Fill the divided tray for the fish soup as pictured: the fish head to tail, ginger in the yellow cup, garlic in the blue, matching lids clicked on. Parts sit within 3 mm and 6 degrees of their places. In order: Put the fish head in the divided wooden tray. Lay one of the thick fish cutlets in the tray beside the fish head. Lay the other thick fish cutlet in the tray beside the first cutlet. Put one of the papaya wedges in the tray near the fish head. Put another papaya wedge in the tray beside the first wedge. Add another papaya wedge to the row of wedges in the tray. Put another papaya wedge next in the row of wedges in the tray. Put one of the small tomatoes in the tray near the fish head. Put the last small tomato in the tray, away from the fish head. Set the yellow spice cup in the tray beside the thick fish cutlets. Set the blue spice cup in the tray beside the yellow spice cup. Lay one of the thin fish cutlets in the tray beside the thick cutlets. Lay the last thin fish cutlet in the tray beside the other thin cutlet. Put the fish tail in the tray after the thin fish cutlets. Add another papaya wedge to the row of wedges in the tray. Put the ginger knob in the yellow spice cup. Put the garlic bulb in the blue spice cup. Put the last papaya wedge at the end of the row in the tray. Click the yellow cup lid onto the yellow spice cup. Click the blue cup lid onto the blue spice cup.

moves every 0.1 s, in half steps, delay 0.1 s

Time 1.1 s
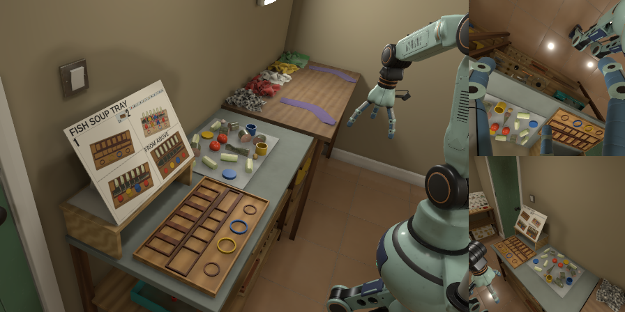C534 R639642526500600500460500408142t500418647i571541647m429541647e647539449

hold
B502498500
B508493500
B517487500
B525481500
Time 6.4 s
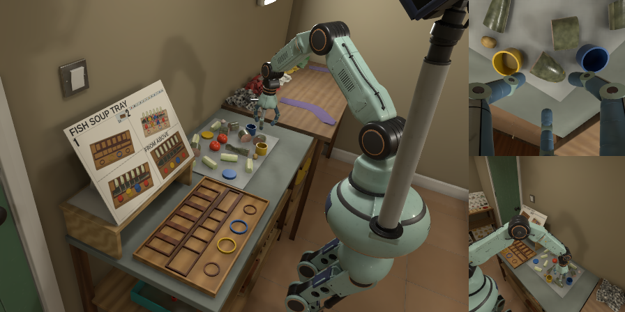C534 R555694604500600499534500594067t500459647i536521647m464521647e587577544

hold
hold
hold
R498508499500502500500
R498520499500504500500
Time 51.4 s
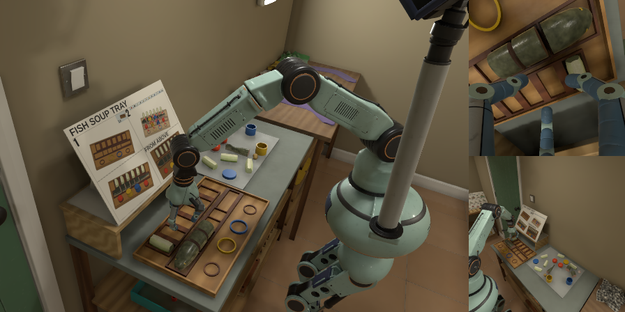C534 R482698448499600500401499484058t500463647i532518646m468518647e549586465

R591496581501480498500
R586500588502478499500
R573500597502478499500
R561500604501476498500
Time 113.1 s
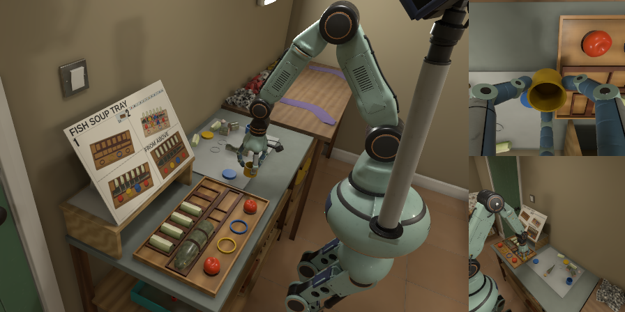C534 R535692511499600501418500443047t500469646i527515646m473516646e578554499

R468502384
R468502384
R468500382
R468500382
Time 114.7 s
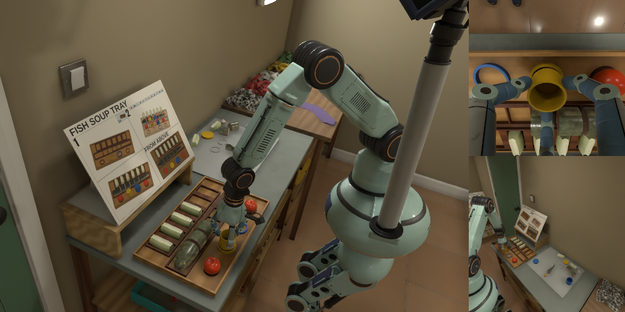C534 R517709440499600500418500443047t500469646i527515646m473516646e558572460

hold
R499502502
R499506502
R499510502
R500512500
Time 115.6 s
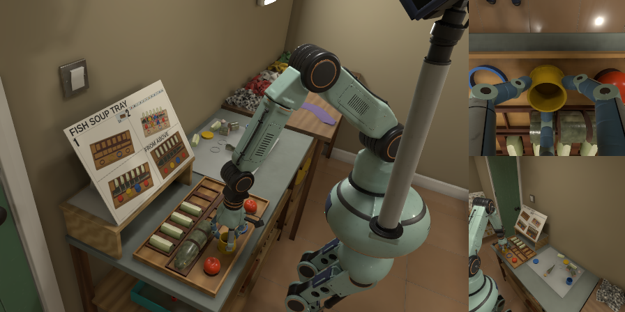C534 R517712441499600500418499443047t500469646i527515646m473516646e557575460

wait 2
Rt500505498i493496498m507496498
Rt500502499i498499499m503499499
Rt500499500i501501500m499501500
Rt500497500i503502500m497502500
Rt500496500m497502500
R500502500i502501500
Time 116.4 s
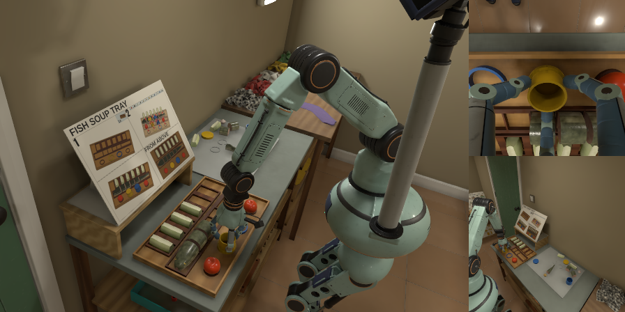C534 R517713441499600500418499443052t500467646i530517646m471517646e557575460

Rm498501500
Ri501501500
Rt500499500i501501500
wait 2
R500482500t500497500i502501500m498501500
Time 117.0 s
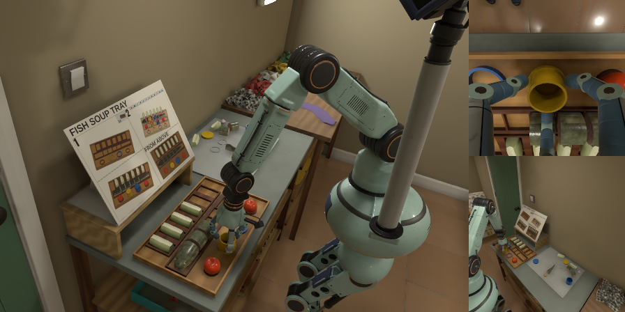C534 R517713441499600500418499443057t500463646i531518646m468518646e556575460

R501462504
R505442525
R508434550
R512450585500502500500
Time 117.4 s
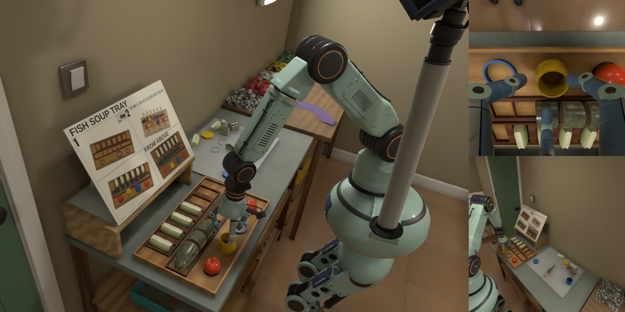C534 R517703444499600500418499443061t500461646i533519646m467519646e560569463

R515472611t500500501
R517488624502502499500
R519496627502504499500
R518500629
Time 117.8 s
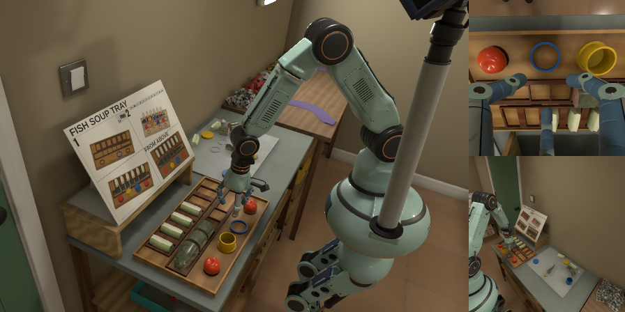C534 R521698469499600500417499444062t500461647i533519646m467519646e566561475

R517500626500504500500
R519500627
R519502627502504499500
R519502625502504499500
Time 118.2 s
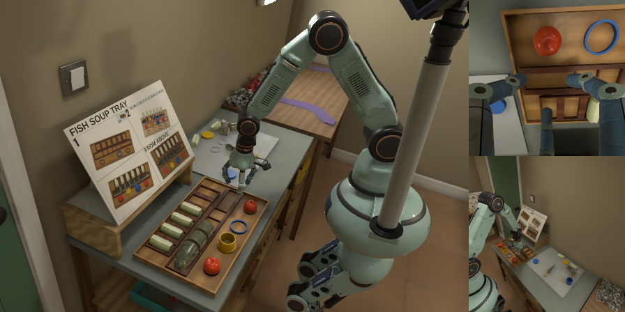C534 R525698497499600499416499446061t500461647i533519646m467519646e568560490

R519500625502504501500
R518500629502504501500
R518502629502504499500
R518502629502506499500
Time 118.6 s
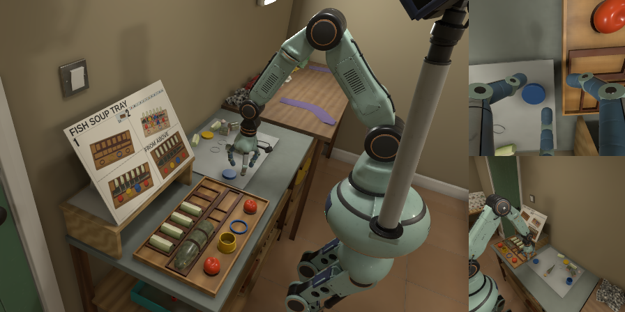C534 R529698524499600500414499449061t500461647i533519646m467519646e571561504

R519500627
R519500627502504501500
R517500626502504501500
R517502626502504501500
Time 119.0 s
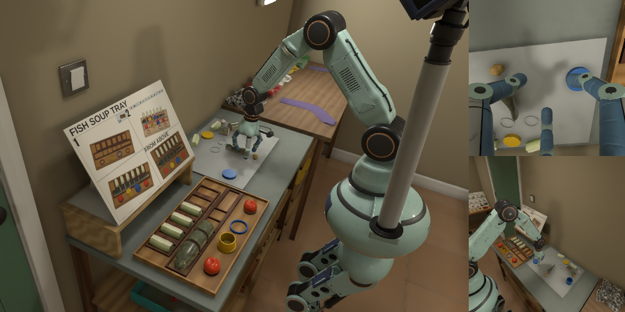C534 R533698552499600500413499452061t500461647i533519646m467519646e574565518

R519502627502504499500
R519500625502504499500
R517500626502504501500
R517500624502504501500
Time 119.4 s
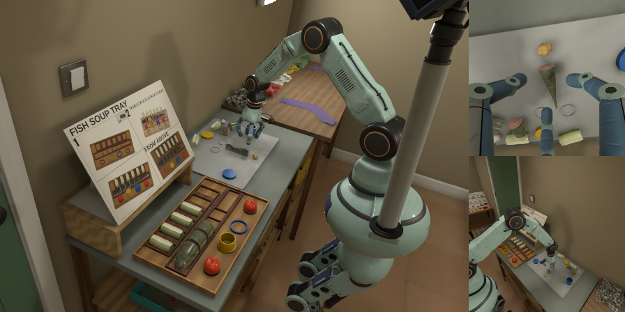C534 R537697580499600500411499454062t500461647i533519646m467519646e577572532

R519502627
R517504624502502501500
R517508624502504501500
R516516609
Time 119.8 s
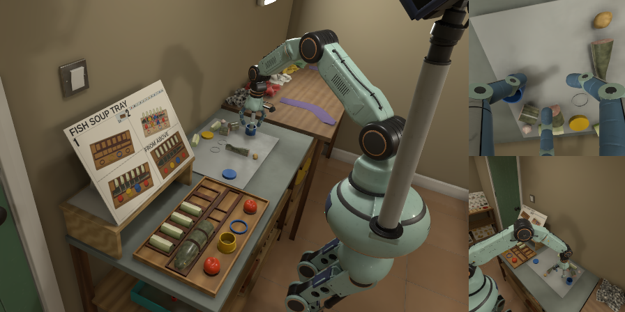C534 R541698607499600500410499456062t500461647i533519646m467519646e580585545

R512524591
R508528559
R504528530502502501500
R501516511
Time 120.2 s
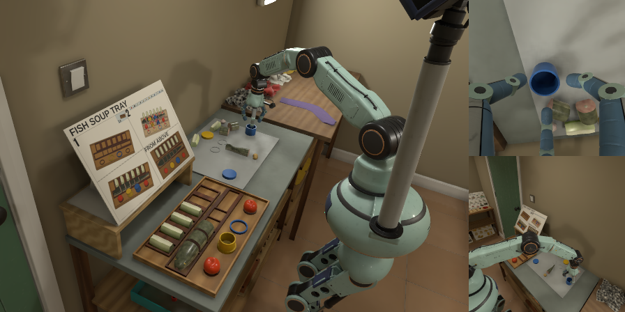C534 R544703624499600500410499457062t500461647i533519646m467519646e582602556

hold
hold
R499510498
R499522498
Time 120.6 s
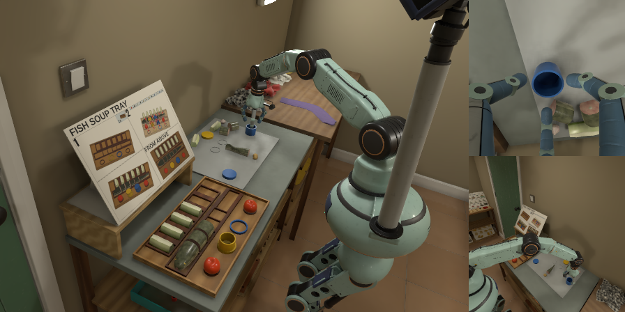C534 R544704625499600501409500458062t500461647i533519646m467519646e582604556

R499530498
R498530499
R500524500
R500516500
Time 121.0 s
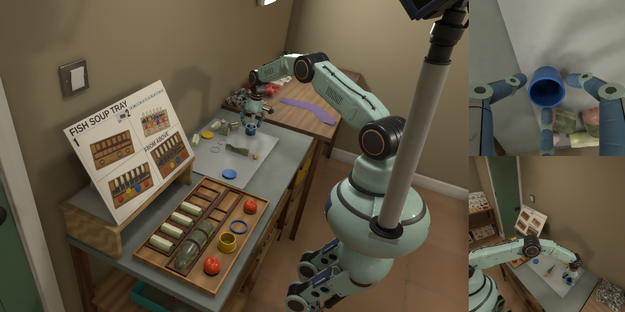C534 R543711625499600501409500458062t500461647i533519646m467519646e582607557

R500508500
hold
hold
Rt500506500i495497500m505497500
Rt500502500i499499500m501499500
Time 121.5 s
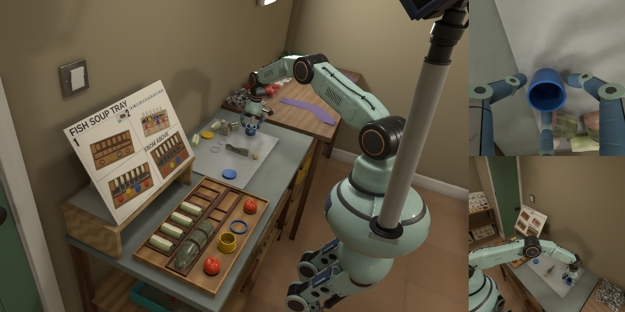C534 R543712625499600501409500458061t500461647i533519646m467519646e582609557

Rt500505499i494497499m506496499
Rt500506500i496498500m504498500
Rt500505500
Rt500504501i497498501m503498501
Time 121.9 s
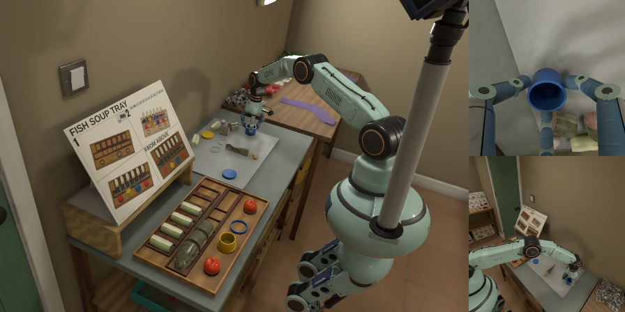C534 R543712625499600501409500458050t500467647i528517646m472516646e582609557

Rt500502499i497498499m503498499
Rt500505498i493496498m507496498
Rt500508497i489493496m511493496
Ri490494496
hold
Rm510494496
Rt500508497i491495497
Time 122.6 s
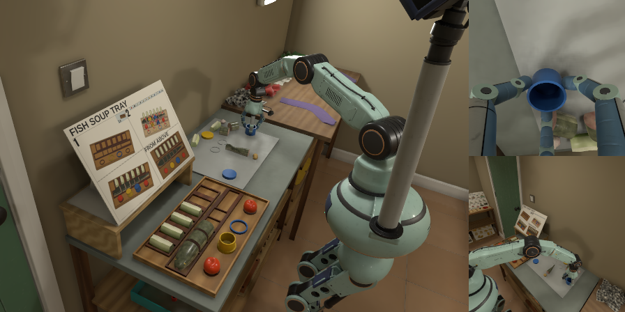C534 R543712625499600501409500458047t500468647i527515646m473515646e582609557

hold
hold
R500484500
R499462498
R498434493
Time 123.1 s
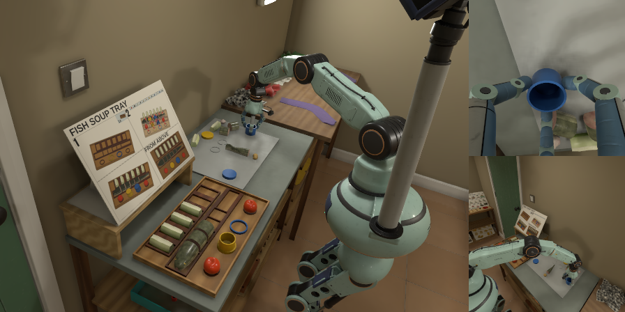C534 R543711625499600501409500458047t500468646i527516646m473515646e582608557

R498416479
R494428442
R491450405
R488472386
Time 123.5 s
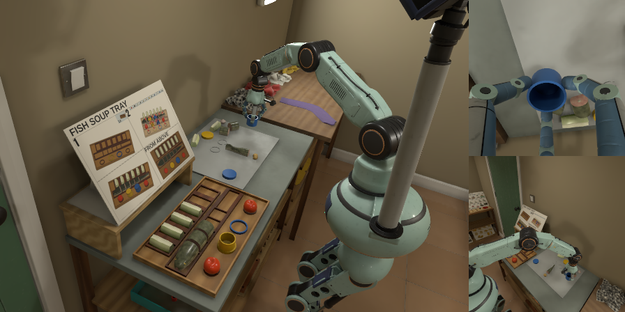C534 R543696619499600501409499458047t500468646i527516646m473515646e582592552

R488486380
R488496378
R487500377
R487500377
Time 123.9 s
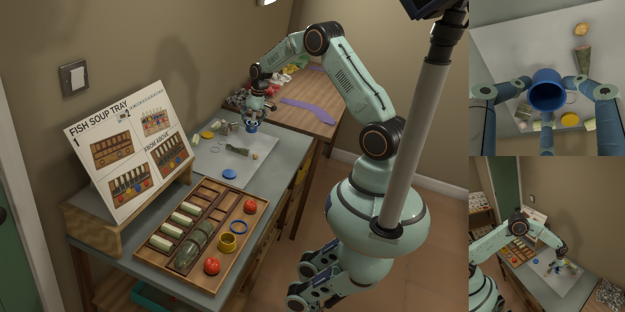C534 R540692593499600502409500458047t500468646i527516646m473515646e581575538

R488500378
R488500380
R486500379
R486500379
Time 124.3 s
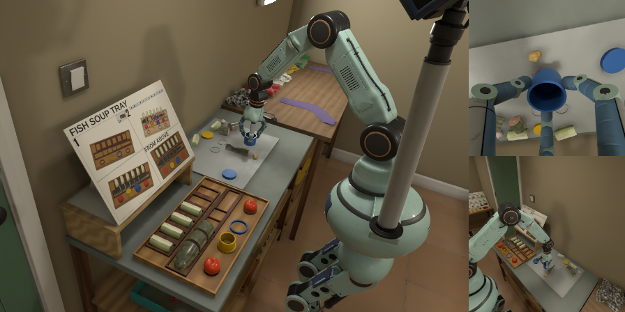C534 R537692566499600502409500458047t500468646i527516646m473515646e579565524

R488500380
R488500378
R488498380
R486498379
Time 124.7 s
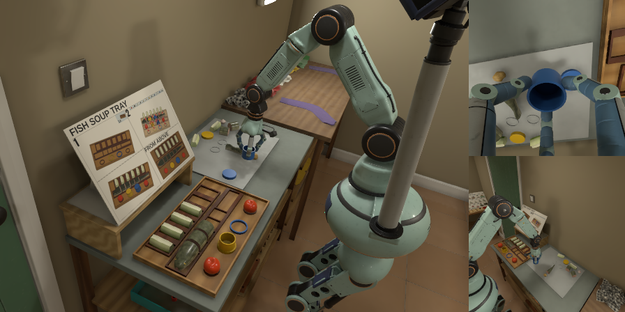C534 R535692539499600502409500458047t500468646i527516646m473515646e577559511

R487500377
R487500377
R486500379
R486500379
